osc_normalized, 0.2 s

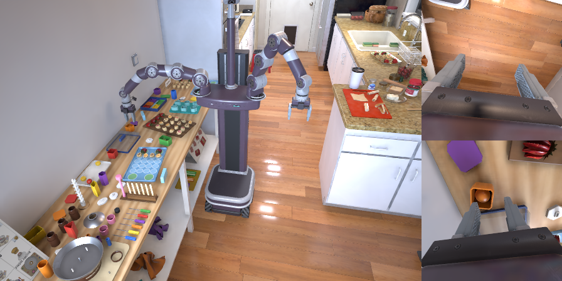R 182 -715 99, 0 -1 -100, 1 100 -1, 46. L 296 457 293, 0 0 -100, 0 100 0, 94. Base. Camera 1777 325 1154, -79 -21 -58, -23 97 -5

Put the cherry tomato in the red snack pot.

[-0.004, -0.001, 0.000, 0.000, 0.000, 0.000, 0.02, -0.005, -0.001, 0.002, 0.000, 0.000, 0.000, -1.00, 0.412, 0.001, 0.000]
